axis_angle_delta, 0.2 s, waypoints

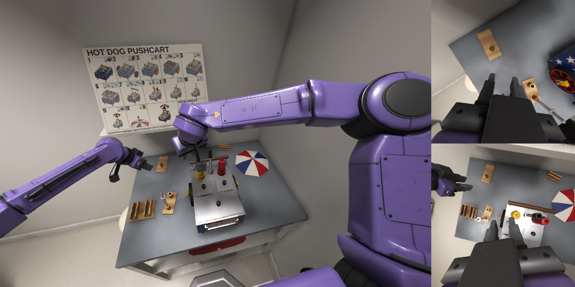R 494 8 340, 40 15 -90, 37 -93 1, 26. L 618 217 171, 34 -25 -91, -66 -75 -4, 36. Base. Head -12 43. Camera 133 -16 714, 71 -15 -68, -21 -98 0

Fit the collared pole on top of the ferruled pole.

right position: -1.8 5.7 -2.0; rotation: -0.15 0.42 0.90 5.3; gripper: 2.7
left position: 4.4 -1.0 -4.1; rotation: -0.33 -0.40 0.86 10.5
base: 0.0 0.0 0.0
